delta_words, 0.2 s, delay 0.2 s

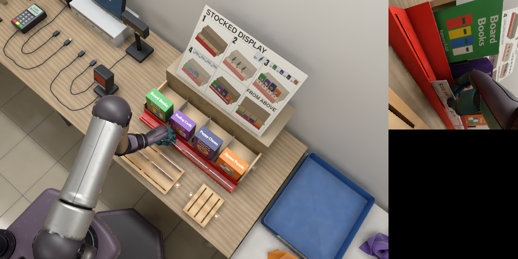R -13 1255 413, 67 72 -18, 53 -29 79, 0, tips 15 38 124, 24 53 125, 6 52 125, -10 43 56, -22 42 51. Base. Camera 1322, 6 94 35, 100 -7 0

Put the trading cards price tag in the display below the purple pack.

R right 5 down 10 away 4 tipaway 9 ccw 2 tipright 2t499507498i499497499m500497499r500500500l500500500 B500500500
